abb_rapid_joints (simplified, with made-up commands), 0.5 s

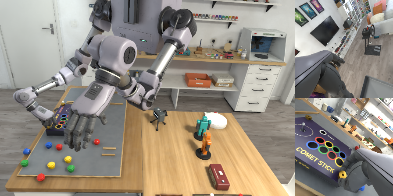R joints 17 18 59 44 -104 -134, 369 -366 951, 0 -1 -100, -58 82 0, 16, tips 14 32 124, 22 64 125, 5 62 124, -11 40 61, -27 37 56. L joints 40 -3 105 -3 -108 -1, 590 256 1363, 0 0 -100, -100 0 0, 96, tips 15 12 123, 26 -105 124, 5 -106 125, -16 -106 122, -40 -102 103. Torso joints 747. Base. Camera 882 626 1723, -73 -48 -48, -58 81 7
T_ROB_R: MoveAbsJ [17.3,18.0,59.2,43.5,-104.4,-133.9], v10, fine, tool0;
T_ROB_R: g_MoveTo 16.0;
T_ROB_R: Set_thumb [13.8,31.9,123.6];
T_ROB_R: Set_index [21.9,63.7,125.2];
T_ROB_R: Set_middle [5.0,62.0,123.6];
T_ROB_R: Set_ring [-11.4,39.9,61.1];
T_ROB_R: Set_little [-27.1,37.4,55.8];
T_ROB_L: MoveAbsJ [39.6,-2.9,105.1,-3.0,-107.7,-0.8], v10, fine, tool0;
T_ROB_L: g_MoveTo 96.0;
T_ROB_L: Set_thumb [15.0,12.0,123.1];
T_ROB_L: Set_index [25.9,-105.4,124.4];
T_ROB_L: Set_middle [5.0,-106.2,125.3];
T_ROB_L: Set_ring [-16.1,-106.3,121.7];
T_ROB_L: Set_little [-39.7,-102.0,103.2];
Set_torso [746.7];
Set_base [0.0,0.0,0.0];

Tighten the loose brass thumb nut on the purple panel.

T_ROB_R: MoveAbsJ [-4.3,27.9,83.4,64.8,-68.5,-77.5], v200, fine, tool0;
T_ROB_R: g_MoveTo 1.9;
T_ROB_R: Set_thumb [17.0,43.8,120.4];
T_ROB_R: Set_index [21.0,54.9,123.0];
T_ROB_R: Set_middle [5.0,58.4,122.7];
T_ROB_R: Set_ring [-11.5,41.0,56.6];
T_ROB_R: Set_little [-27.1,38.6,51.8];
